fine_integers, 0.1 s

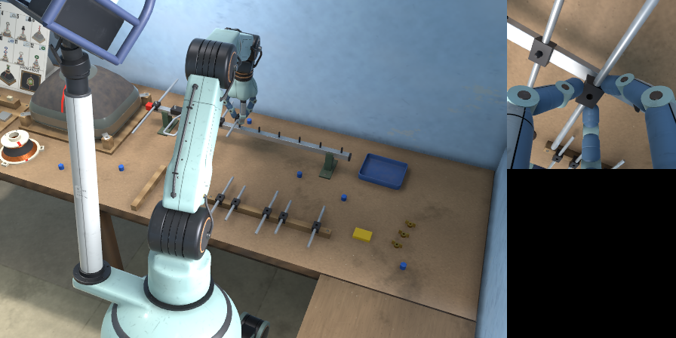R 537 105 841, 0 7 -100, 2 -100 -7, 22, tips 0 -17 146, 17 9 147, -18 10 147. Base. Camera -751 -471 1915, 68 28 -68, 38 -92 0
53663,10489,84148,-30668,-313,-47,2237,0,-1717,14576,1709,931,14711,-1845,986,14669,0,0,0

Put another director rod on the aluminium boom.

53708,10390,83996,-30744,-249,-108,785,0,-1049,14273,283,333,14057,-451,415,14069,10,-9,0
